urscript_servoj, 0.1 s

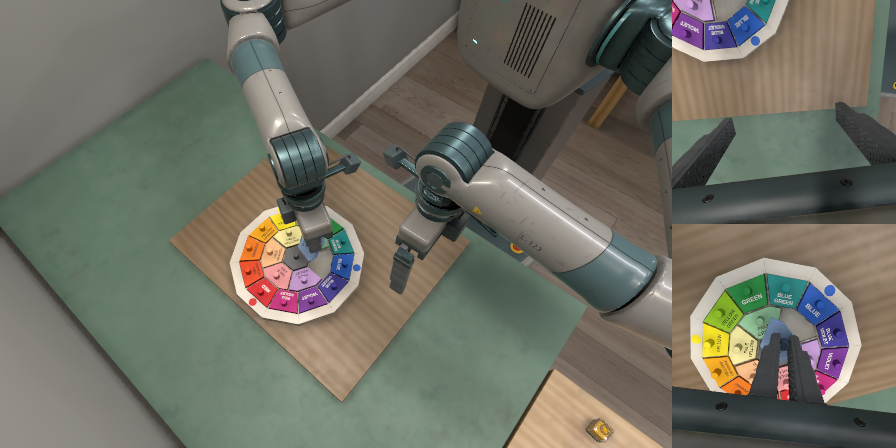R joints 87 11 -89 85 -93 90 -89, 624 30 86, 0 0 -100, 29 96 -1, 11. L joints 88 44 -80 122 92 -98 3, 511 196 153, 1 0 -100, -97 -26 -1, 128. Torso joints 655. Base. Camera 796 368 808, -28 -41 -87, -80 61 -3
servoj([1.5184, 0.1834, -1.5519, 1.4788, -1.6237, 1.5788, -1.5526]) # right
rq_move(234) # right
servoj([1.5372, 0.7672, -1.3955, 2.1273, 1.6119, -1.7090, 0.0505]) # left
rq_move(0) # left
set_torso([0.655])
set_base([0.000, 0.000, 0.0000])

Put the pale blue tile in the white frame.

servoj([1.5069, 0.1429, -1.5620, 1.4570, -1.6360, 1.5589, -1.7468]) # right
rq_move(254) # right
servoj([1.5414, 0.8081, -1.3866, 2.1904, 1.6458, -1.7178, 0.0791]) # left
set_base([0.000, 0.000, 0.0001])
